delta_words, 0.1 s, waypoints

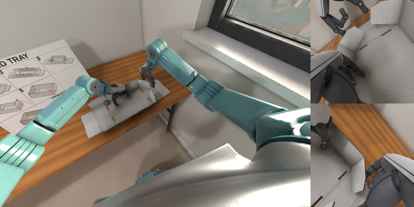R -38 460 467, 17 97 -19, -62 25 74, 48, tips 16 4 124, 15 92 124, 6 44 74. L -189 511 388, 0 100 1, -58 0 -81, 47, tips 15 -4 124, 15 -90 125, 6 -43 74. Base. Camera 528, 0 82 57, 100 0 0

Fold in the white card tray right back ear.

R left 49 down 3 near 21 ccw 1 close 1t501500500i500497501m500500499 L left 1 down 16 near 2 tipaway 0 close 15t500487500i501505500m500500500 B500500500
